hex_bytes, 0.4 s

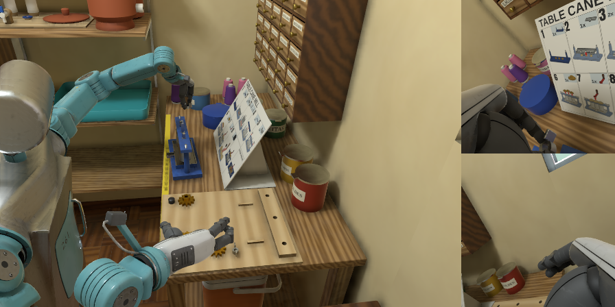R -55 469 479, -3 40 92, 100 -2 4, 96, tips 15 -12 123, 21 106 124, 4 106 125. L -153 542 1197, 0 100 -1, -40 -1 -92, 5, tips 16 -33 124, 16 -60 125, 7 -45 63. Base. Camera 1616, 1 54 84, 100 -3 0

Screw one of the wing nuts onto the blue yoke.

8008008008008008000008008008008008008008008008005BB5CB8DB801805473FFF7F68208057FC7F28078017FB814800800800
